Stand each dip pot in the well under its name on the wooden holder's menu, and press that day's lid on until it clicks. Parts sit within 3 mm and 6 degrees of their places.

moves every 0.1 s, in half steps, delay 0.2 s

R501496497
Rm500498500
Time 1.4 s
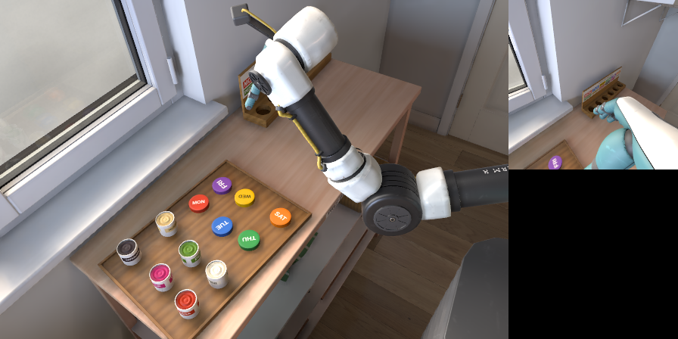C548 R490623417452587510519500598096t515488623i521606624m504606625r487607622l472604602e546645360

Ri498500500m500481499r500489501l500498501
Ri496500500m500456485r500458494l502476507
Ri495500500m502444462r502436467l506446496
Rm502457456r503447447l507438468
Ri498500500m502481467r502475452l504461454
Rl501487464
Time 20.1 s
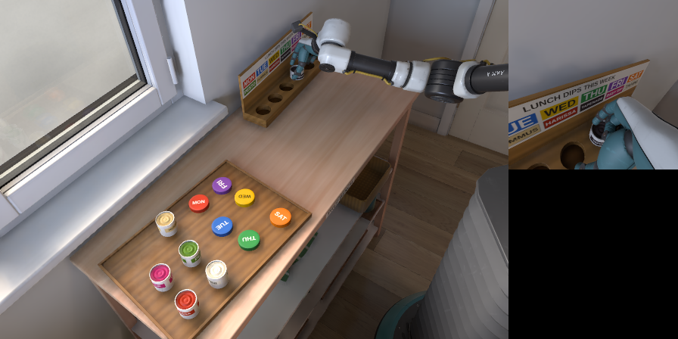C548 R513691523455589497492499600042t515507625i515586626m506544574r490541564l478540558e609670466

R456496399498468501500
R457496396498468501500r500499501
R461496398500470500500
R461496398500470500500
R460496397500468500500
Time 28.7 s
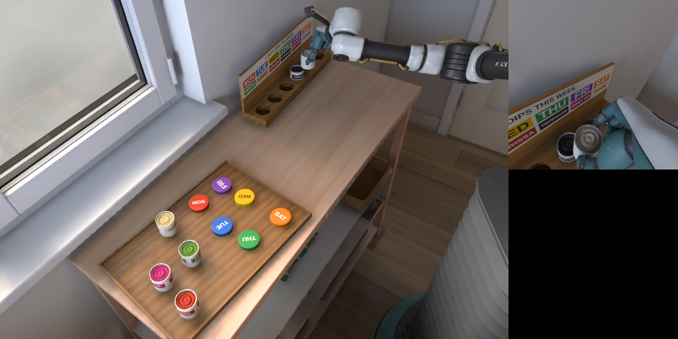C548 R530687541455589508518500598026t517517624i515572626m506545563r490543556l478541551e620660477

R555496564502524499500
R542496548500520500500
R523496522
R509494504
R503494496502500499500
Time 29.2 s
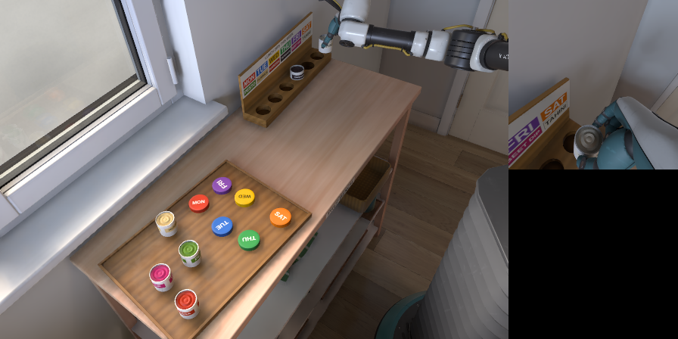C548 R545687560458589518541500591026t516517624i515571626m506545563r490543556l478541551e622654481

Rt499514498
hold
R502496499
R488502511
R473510521
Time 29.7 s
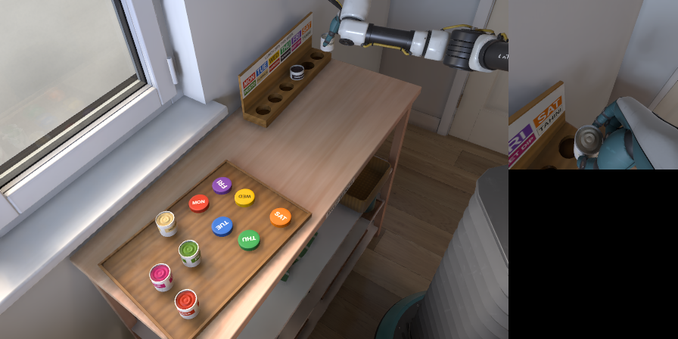C548 R546687561459589519542500591026t515517624i515571626m506545563r490543556l478541551e621654481

R466522521
R470528516
R483528507
R496526500
R504524498
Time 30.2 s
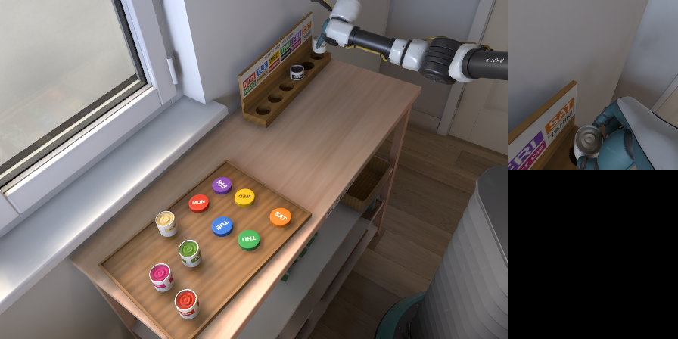C548 R539693567459589519542500591026t515517624i515571626m506545563r490543556l478541551e602656473

R504520495
R504518495
R503516496
R503508496
hold
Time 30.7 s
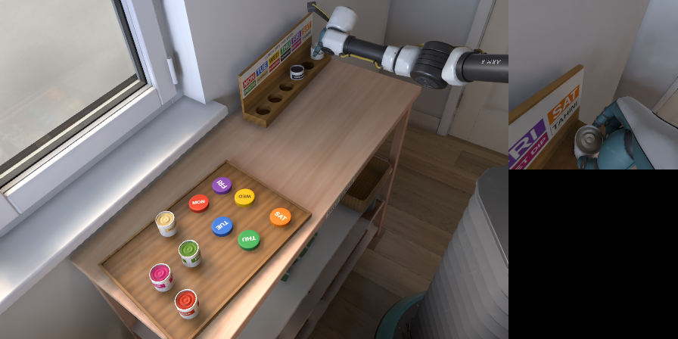C548 R539700567459589519542500591026t515517624i515571626m506545563r490543556l478541551e599657471

hold
hold
hold
R506492494
hold
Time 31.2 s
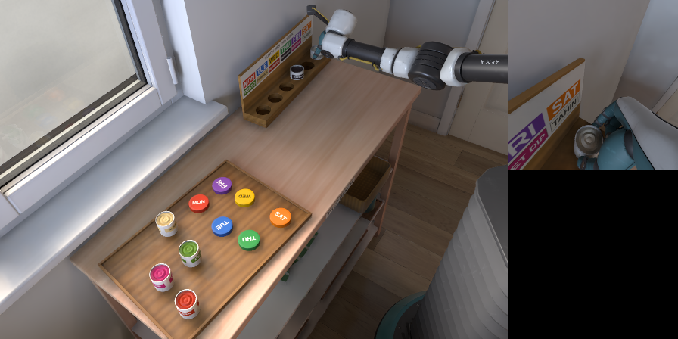C548 R539701567459589519542500591026t515517624i515571626m506545563r490543556l478541551e598657470

R506492494
hold
hold
hold
R504496495t500507499i501493499
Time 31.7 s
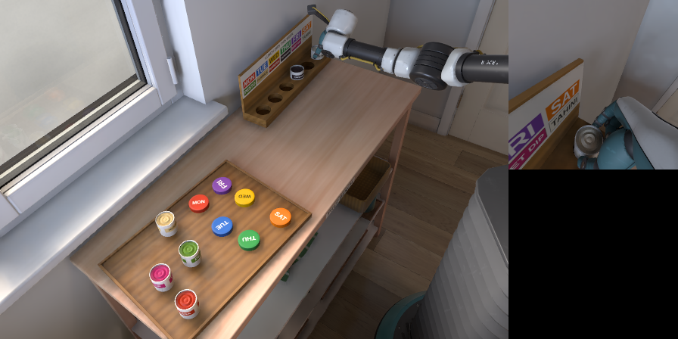C548 R539701567459589519542500591026t515517624i515571626m506545563r490543556l478541551e599658471

Rt499500500i500499500
Rt500498500i500502500
R504492495t500496500i500504500
R504486495t501490500i500513500m500499503r500499502l500499501
R504478495t501489500i501514500m500499507r500497503l501497503
R508462493t501495500i501509500m500498507r500499505l501498505
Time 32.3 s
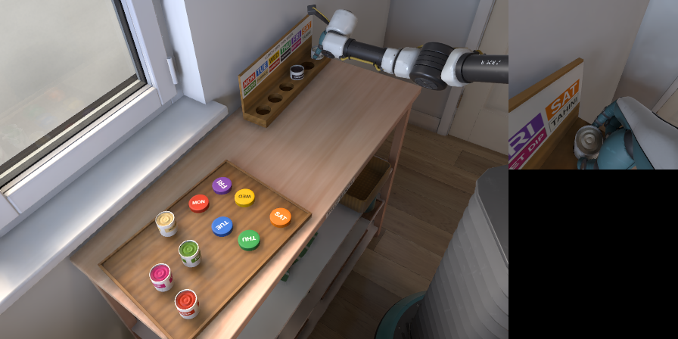C548 R539701567459589519542500591031t514514624i514575626m506545563r490543556l478541551e600657471

R506448485m500499507r500499503
R489456458500494500500t500502500m500500505r499501505
R468476429500490500500t500502500r500499505l500501503
R456490410500486500500r500499505
R450492404500486500500m500500501l500500502
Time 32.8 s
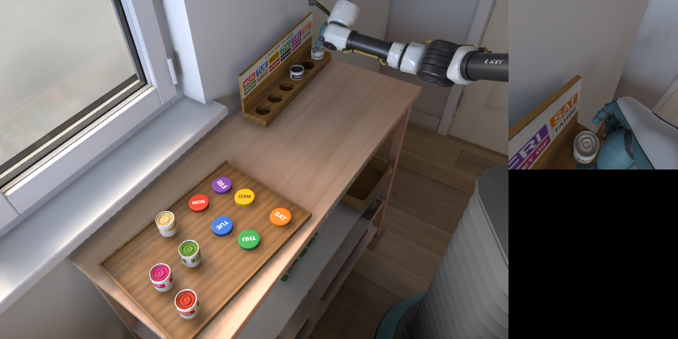C548 R537692561458589518540500592043t515507624i515586626m506543573r490541562l479539556e607660473

R449496405498486501500l500500502
R449496407498484501500
R449498405500484500500l500500501
R451496406500484500500
R449496405500484500500
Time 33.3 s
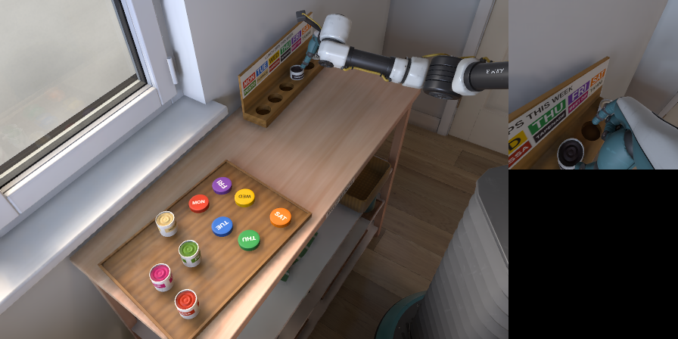C548 R525691539456589513529500596042t515508624i515586626m506543574r490540566l478540559e608667469

R449496405500486500500
R449496405498486501500
R449496405498484501500
R449496407500484500500
R449496407500486500500
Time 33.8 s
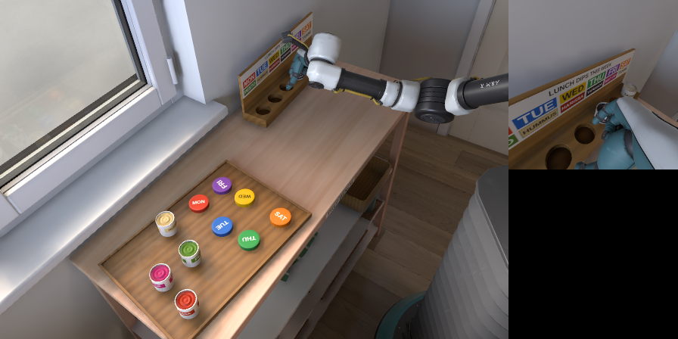C548 R510691514455589507515500599042t515508624i515586626m506543574r490540566l478540559e600675456

R449496405500486500500
R449498405500484500500
R449498405500484500500
R449496407500486500500
R451496406500486500500
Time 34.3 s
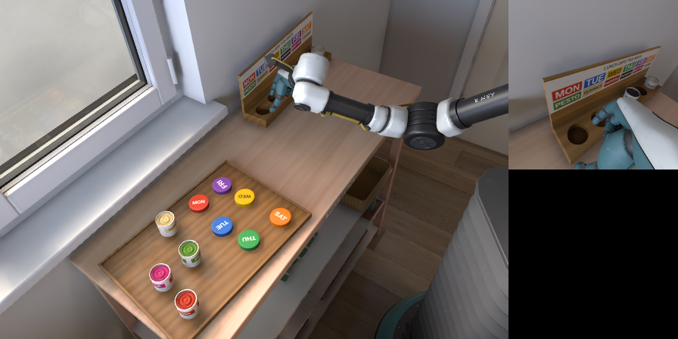C548 R496691488455589501501500600042t515508624i515586626m506543574r490540566l478540559e589680439

R449496407501484502500
R449498407499484503500
R449496407498486501500
R449496407500486500500
R449496405500486500500
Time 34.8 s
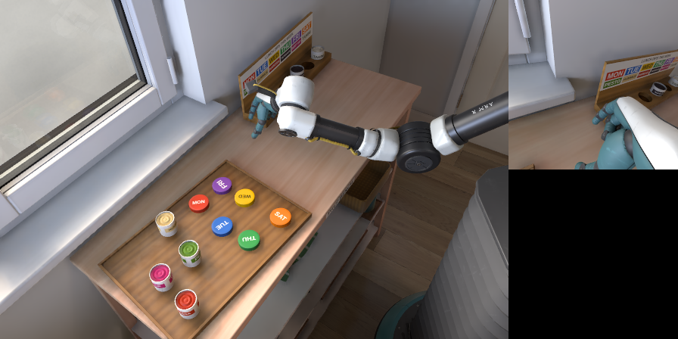C548 R481692461455589494486500599042t515508624i515586626m506543574r490540566l478540559e578678417

R450498404500486500500
R449498407501486502500
R449502407501484502500
R450504409500484500500
R461506423498488501500
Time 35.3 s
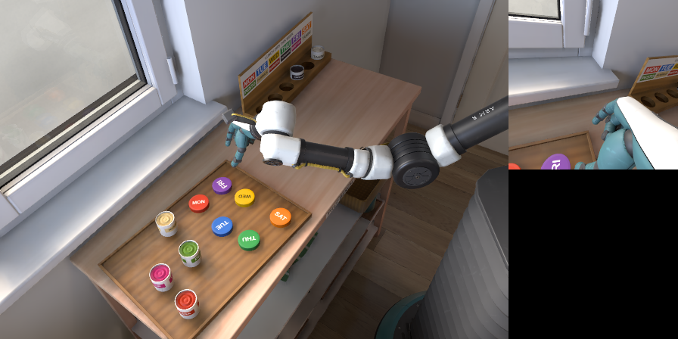C548 R466692435456589488473499596042t515508624i515586626m506543574r490540566l478540559e570670402

R471504443498492501500
R487502471
R497496490501498502500
hold
hold
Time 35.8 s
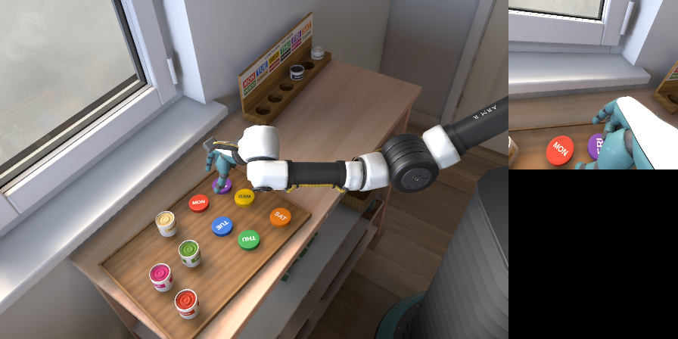C548 R458694420458589484465500594042t515508624i515586626m506543574r490540566l478540559e567664397

hold
hold
R502498499
R500500500
hold
hold
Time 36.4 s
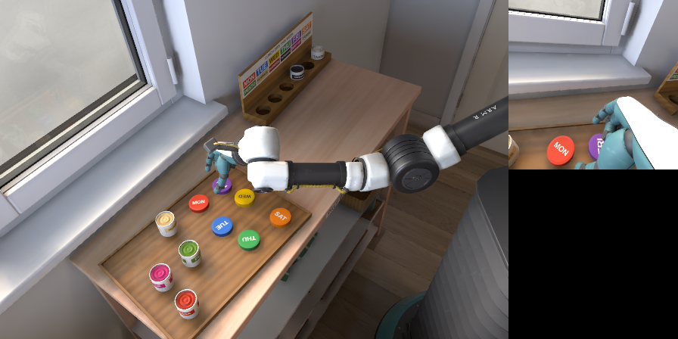C548 R458694420457589484465499594042t515508624i515586626m506543574r490540566l478540559e567664397

hold
B501502499
B506509497
B513520493
B519532488
B525541485
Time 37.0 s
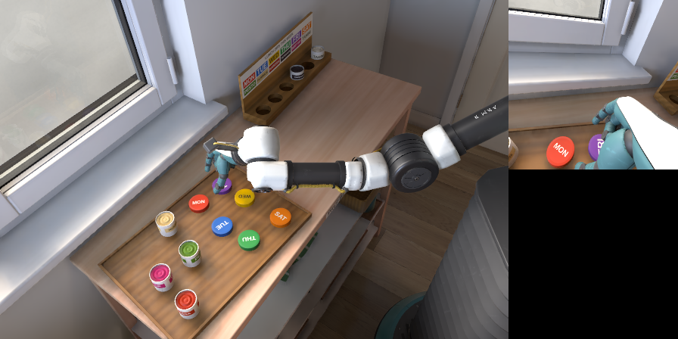C548 R457694420457589484466500594042t515508624i515586626m506543574r490540566l478540559e564664394

B529548483
B532551482
B533552481
B532551482
B529547483
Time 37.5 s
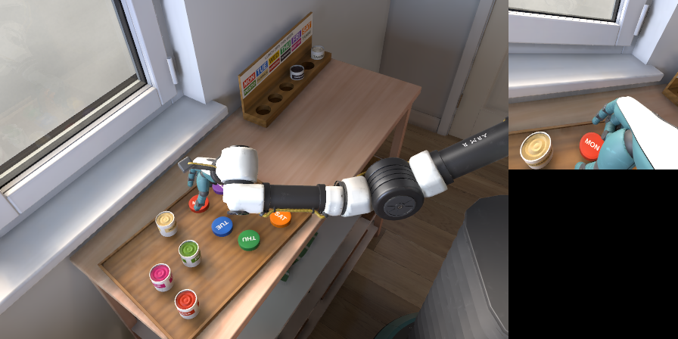C548 R444694406456589488471499596042t515508624i515586626m506543574r490540566l478540559e549664374

B526542485
B520533488
B514523492
B507511496
hold
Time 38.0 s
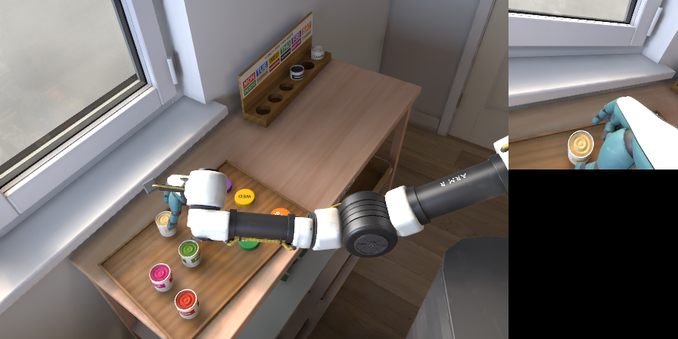C548 R432694395456589490477499597042t515508624i515586626m506543574r490540566l478540559e537664358

hold
hold
hold
hold
hold
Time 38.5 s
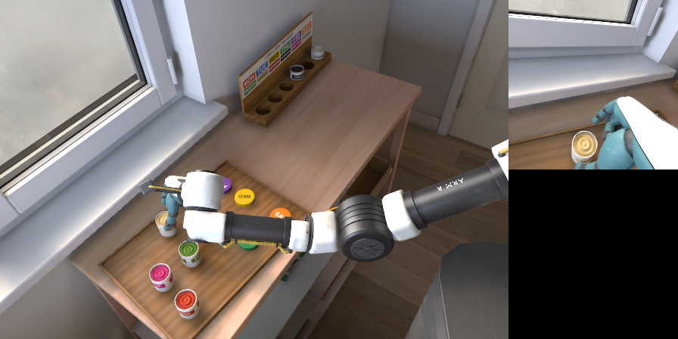C548 R432694396455589490477500597042t515508624i515586626m506543574r490540566l478540559e537664358

hold
hold
hold
hold
R497500500t500504500i500497500
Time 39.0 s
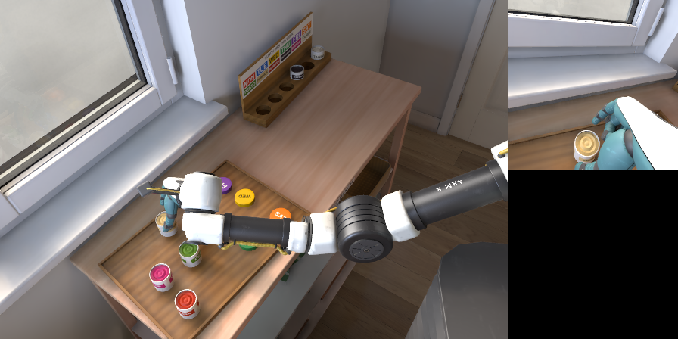C548 R431694395456589490477499597042t515508624i515586626m506543574r490540566l478540559e537664358

R494506502
R497514502t500504500i500497500
R498522501t500504500i500496500
R500526500
R502522499500500500500t500503500i500496500
